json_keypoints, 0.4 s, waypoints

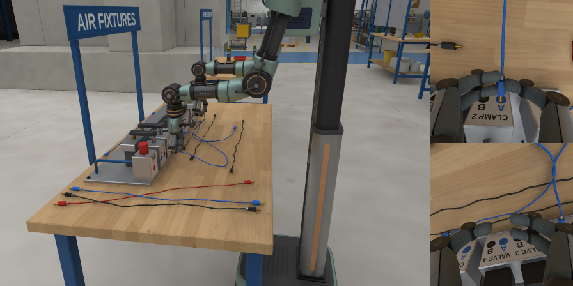R 473 -217 90, -1 0 -100, 17 99 0, 23, tips 0 -21 129, 12 19 130, -12 20 131. L 463 209 66, 0 0 -100, -6 100 0, 4, tips 0 11 130, 12 -9 131, -12 -11 131. Base. Camera 47 1369 584, 20 -91 -37, -98 -22 -1
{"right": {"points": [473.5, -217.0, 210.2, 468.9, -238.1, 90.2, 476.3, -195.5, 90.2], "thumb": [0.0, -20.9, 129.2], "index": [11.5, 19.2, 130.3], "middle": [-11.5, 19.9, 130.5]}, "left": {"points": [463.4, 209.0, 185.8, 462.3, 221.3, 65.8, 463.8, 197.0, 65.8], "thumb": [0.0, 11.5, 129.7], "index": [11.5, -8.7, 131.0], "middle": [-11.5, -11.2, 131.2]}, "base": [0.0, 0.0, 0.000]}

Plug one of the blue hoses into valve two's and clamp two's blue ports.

{"right": {"points": [473.7, -216.9, 210.2, 468.9, -238.0, 90.2, 476.3, -195.6, 90.2], "thumb": [0.0, -20.0, 129.4], "index": [11.5, 19.0, 130.4], "middle": [-11.5, 19.7, 130.2]}, "left": {"points": [472.8, 211.2, 155.8, 472.3, 221.3, 35.8, 473.3, 201.3, 35.8], "thumb": [0.0, -12.2, 106.0], "index": [11.5, 11.5, 116.8], "middle": [-11.5, 10.1, 116.0]}, "base": [0.0, 0.1, 0.000]}
